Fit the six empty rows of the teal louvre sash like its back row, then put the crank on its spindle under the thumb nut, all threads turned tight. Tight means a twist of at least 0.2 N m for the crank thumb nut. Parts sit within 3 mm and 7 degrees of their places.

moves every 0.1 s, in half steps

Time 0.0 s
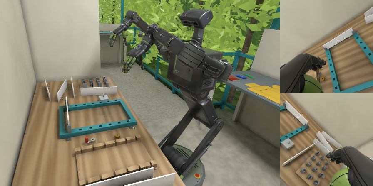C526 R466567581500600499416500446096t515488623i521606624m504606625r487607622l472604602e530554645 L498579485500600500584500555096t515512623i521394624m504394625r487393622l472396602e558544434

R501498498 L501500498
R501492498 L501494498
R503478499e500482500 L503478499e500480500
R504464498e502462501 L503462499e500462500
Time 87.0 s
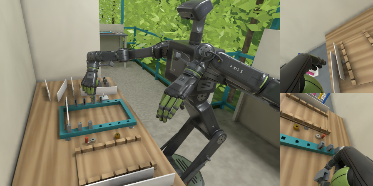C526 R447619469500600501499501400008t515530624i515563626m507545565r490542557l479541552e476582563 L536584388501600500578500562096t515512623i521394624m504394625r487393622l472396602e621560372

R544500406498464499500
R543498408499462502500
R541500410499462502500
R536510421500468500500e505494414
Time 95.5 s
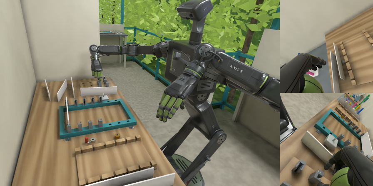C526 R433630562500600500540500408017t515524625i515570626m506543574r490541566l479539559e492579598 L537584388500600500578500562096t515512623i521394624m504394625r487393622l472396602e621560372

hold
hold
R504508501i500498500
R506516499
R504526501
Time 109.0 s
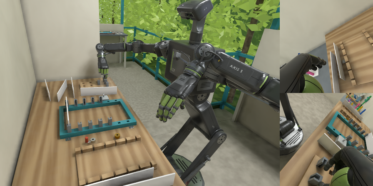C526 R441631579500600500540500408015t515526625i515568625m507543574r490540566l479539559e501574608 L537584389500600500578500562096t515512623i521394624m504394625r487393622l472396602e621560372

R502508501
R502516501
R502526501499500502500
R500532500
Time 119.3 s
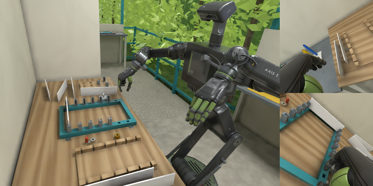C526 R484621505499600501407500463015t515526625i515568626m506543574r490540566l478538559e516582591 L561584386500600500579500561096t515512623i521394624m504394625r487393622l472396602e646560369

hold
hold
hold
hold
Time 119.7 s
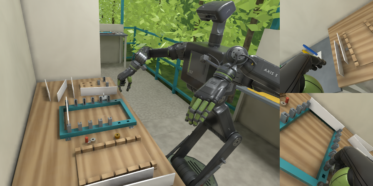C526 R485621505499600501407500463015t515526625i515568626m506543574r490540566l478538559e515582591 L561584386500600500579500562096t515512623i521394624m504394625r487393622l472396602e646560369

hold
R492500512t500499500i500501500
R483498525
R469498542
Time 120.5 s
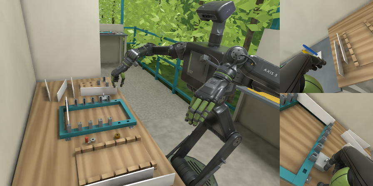C526 R471621522500600501407500462016t515525625i516569626m506543574r490540566l478538559e525576603 L561584386500600500579500561096t515512623i521394624m504394625r487393622l472396602e646560369

R431498588
R434498588
R432496590
R431496588499498502500
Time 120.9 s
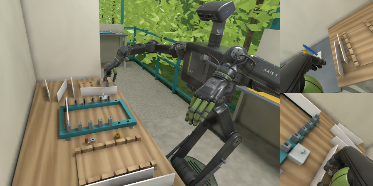C526 R455621541500600501407500462016t515525625i516569626m506543574r490540566l478538559e530572608 L561584386500600500579500561096t515512623i521394624m504394625r487393622l472396602e646560369

R432498587
R434500588
R435502586
R439510580499500502500e485506487
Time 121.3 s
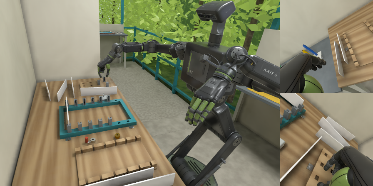C526 R440621560500600500408500461016t515525625i516569626m506543574r490540566l478538559e529572607 L561584386500600500579500561096t515512623i521394624m504394625r487393622l472396602e646560369

R445520571499498502500e476508482
R456530558
R469534539
R483530525
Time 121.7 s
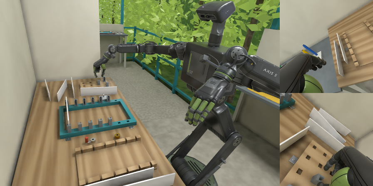C526 R430628573500600499408500460016t515525625i516569626m506543574r490540566l478538559e525575603 L561584386500600500579500561096t515512623i521394624m504394625r487393622l472396602e646560369

R492522512
R498510503
hold
hold
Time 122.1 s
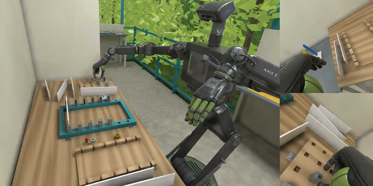C526 R429631574500600500408500460016t515525625i516569626m506543574r490540566l478538559e524576602 L561584386500600500579500561096t515512623i521394624m504394625r487393622l472396602e646560369

R500506500
R498516499
R498526499
R498530499500498500500
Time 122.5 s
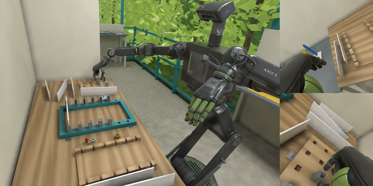C526 R428635574500600500408500460016t515525625i516569626m506543574r490540566l478538559e524577602 L561584386500600500579500561096t515512623i521394624m504394625r487393622l472396602e646560369

R498528499
R500520500502500501500
R503510499
hold
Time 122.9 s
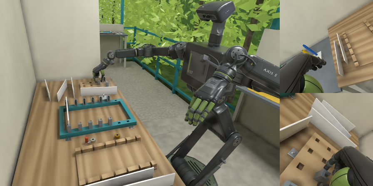C526 R428639574500600500408500460016t515525625i516569626m506543574r490540566l478538559e523579601 L561584386500600500579500561096t515512623i521394624m504394625r487393622l472396602e646560369

R502498501
hold
Rt500507500i500493500
hold
Rt500507499i500493499
Rt499506499i500493499
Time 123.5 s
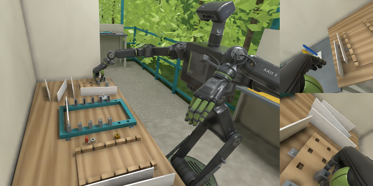C526 R428639574500600500408500460007t515531625i516563626m506543574r490540566l478538559e523579601 L561584386500600500579500561096t515512623i521394624m504394625r487393622l472396602e646560369

Rt499505500i500494500
Rt500503499i500495499
Rt501507497i501493497m500500497r500500497l501501498
hold
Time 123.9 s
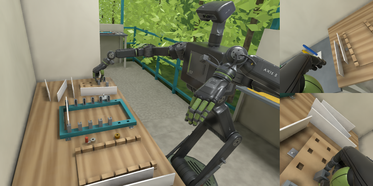C526 R428639574500600500408500460005t515531625i515560626m506544573r490540565l478539559e523579601 L561584386500600500579500561096t515512623i521394624m504394625r487393622l472396602e646560369

Rt501511498i501491498m500500497r500500497l501501497
R500492500m500500497r500500497
R501484498m500500497l500500498
R501466498t501509498m500500497r500500497l500500498
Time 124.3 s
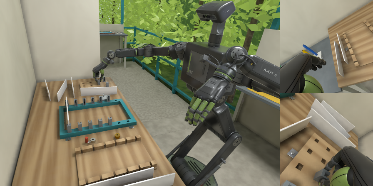C526 R428637574500600500408500460004t515533625i515561626m506544569r490540562l479540555e523579601 L561584386500600500579500561096t515512623i521394624m504394625r487393622l472396602e646560369

R501450498
R506438492i502490497m500500497r500501497l500501498
R511434481
R517444463
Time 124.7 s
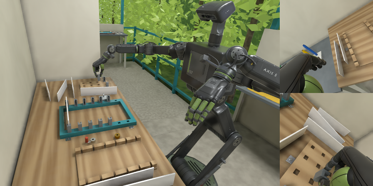C526 R429625572499600501408500460004t515532625i516561626m506544566r490541559l478540553e524575603 L561584386500600500579500561096t515512623i521394624m504394625r487393622l472396602e646560369

R525460445498500499500m500501498r500501499l500501499
R534478424
R539492410501500498500
R541500403e494500494
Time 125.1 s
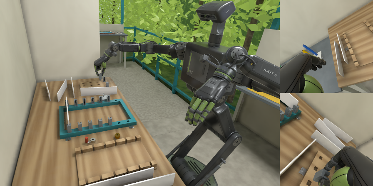C526 R436619557500600501408500460005t515532625i516561626m506545564r490542558l478541552e525574604 L561584386500600500579500561096t515512623i521394624m504394625r487393622l472396602e646560369

R543500401e490500491
R543500404
R543502404
R543500404
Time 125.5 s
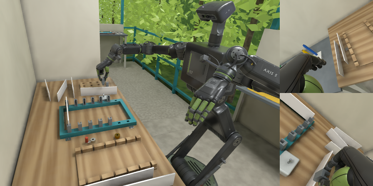C526 R446619535499600501408500460005t515532625i516561626m506545564r490542558l478541552e522575601 L561584386500600500579500561096t515512623i521394624m504394625r487393622l472396602e646560369

R541502403
R541500403
R543500404t502509497
R543500404e464512447
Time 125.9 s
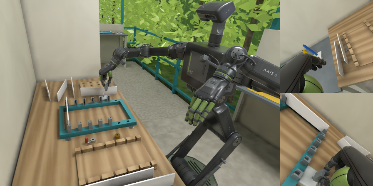C526 R455619514499600500408499460005t515532625i516561626m506545564r490542558l478541552e515579592 L561584386500600500579500561096t515512623i521394624m504394625r487393622l472396602e646560369

R543500404501500498500
R541500403
R541500403
R542500405
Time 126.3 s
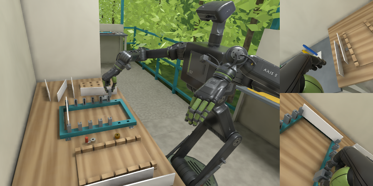C526 R464619493500600501408500460005t516532625i516560626m506545564r490542558l478541552e507583577 L561584386500600500579500561096t515512623i521394624m504394625r487393622l472396602e646560369

R542500405
R543500404
R543500404e480504412
R542500405
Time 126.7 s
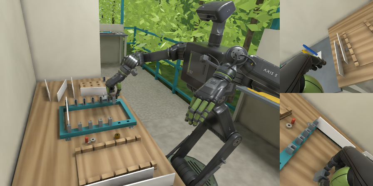C526 R474619471500600501408500460005t516532625i516560626m506545564r490542558l478541552e502585558 L561584385500600500579500562096t515512623i521394624m504394625r487393622l472396602e646560369

R540502409
R536512418
R530524434
R521534454500502500500
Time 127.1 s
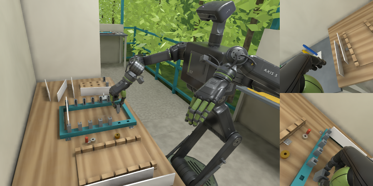C526 R482622453500600501408500460005t516532625i516560626m506545564r490542558l478541552e502588540 L561584385500600500579500561096t515512623i521394624m504394625r487393622l472396602e646560369

R513536473
R507532490
R503522499
R501510503
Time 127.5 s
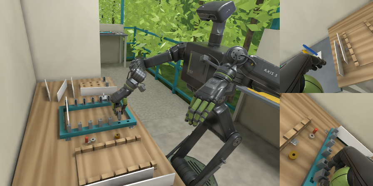C526 R484629449500600501408500461005t516532625i516560626m506545564r490542558l478541552e504591537 L561584385500600500579500561096t515512623i521394624m504394625r487393622l472396602e646560369

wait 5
R501498503
hold
hold
R501500503
hold
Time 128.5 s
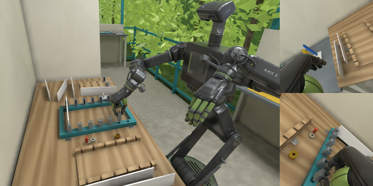C526 R484629450500600500408500461005t516532625i516560626m506545564r490542558l478541552e504592537 L561584385500600500579500561096t515512623i521394624m504394625r487393622l472396602e646560369

R501500503499500502500
R502504504497500505500e498498506
R505510503496500507500
R504510505496500507500
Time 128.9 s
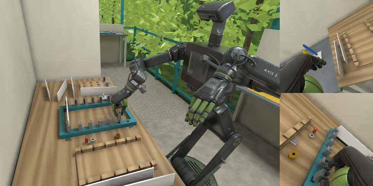C526 R484630450497600499408497461005t516532625i516560626m506545564r490542558l478541552e504592538 L561584385500600500579500561096t515512623i521394624m504394625r487393622l472396602e646560369

R505510503
R501506503497502501500
hold
R501498503500500500500
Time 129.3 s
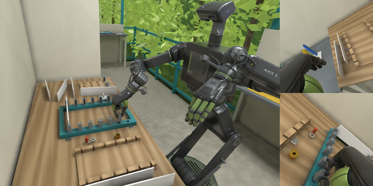C526 R484632450496600497408495462005t516532625i516560626m506545564r490542558l478541552e504593539 L561584385500600500579500561096t515512623i521394624m504394625r487393622l472396602e646560369

hold
hold
R502504501
R500510500
R501518503498502499500
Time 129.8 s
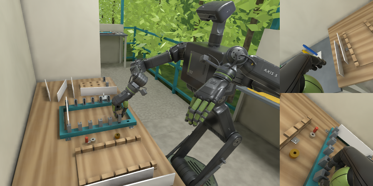C526 R484633450496600497408495462005t516532625i516560626m506545564r490542558l478541552e504594539 L561584385500600500579500561096t515512623i521394624m504394625r487393622l472396602e646560369

R501522503
R501514503500500500500
R502504501
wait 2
Rt501504499i500495498
Rt500499500i500499500
Rt500498500i500502500
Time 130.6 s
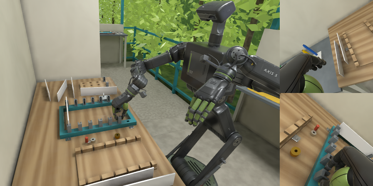C526 R484636450496600497408495462006t516531625i516561626m506545564r490542558l478541552e505595540 L561584385500600500579500561096t515512623i521394624m504394625r487393622l472396602e646560369

Rt500496500i500504500
Rt500493500i500509499m500500502r500500502l500500502
Rt500494500i499508499m500499505r500499504l500499504
Rt499498500i499504500m500500504
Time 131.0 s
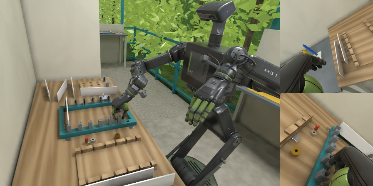C526 R484636450496600497408495462016t515525625i516568625m507545566r490541560l478541554e505595540 L561584385500600500579500561096t515512623i521394624m504394625r487393622l472396602e646560369

Rm500499507r500500504l501498504
R500494500t500501500i500498500r500500503
R500490500m500499504l501499503
R501478503m500500502r500500502
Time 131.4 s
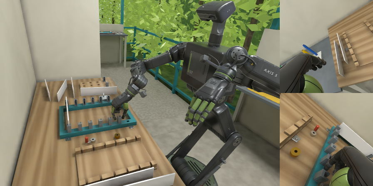C526 R484635450496600497408495462015t515525625i515568626m507543573r490541564l479539558e505595539 L561584385500600500579500561096t515512623i521394624m504394625r487393622l472396602e646560369

R499462504
R496452514r500499501
R492452530r500499501
R485458550e490476547
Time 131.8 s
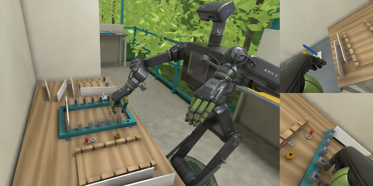C526 R483626453496600497408495462015t515525625i515568625m507543574r490540566l479539559e503591542 L561584385500600500579500561096t515512623i521394624m504394625r487393622l472396602e646560369

R477472574e494478570
R472484592
R470492602501500498500
R468496604
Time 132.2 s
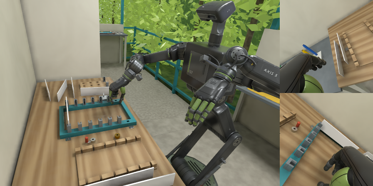C526 R477622471496600497408495462015t515525625i515568625m507543574r490540566l479539559e503588560 L561584385500600500579500561096t515512623i521394624m504394625r487393622l472396602e646560369

R467500606
R467498606e530474599
R467498606501498498500e534470593
R467498606
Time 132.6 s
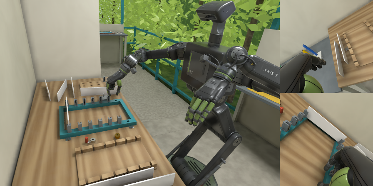C526 R469622494497600498408496462015t515525625i515568625m507543574r490540566l479539559e510583581 L561584386500600500579500561096t515512623i521394624m504394625r487393622l472396602e646560369

R467500606
R466498605
R466496605
R466498605
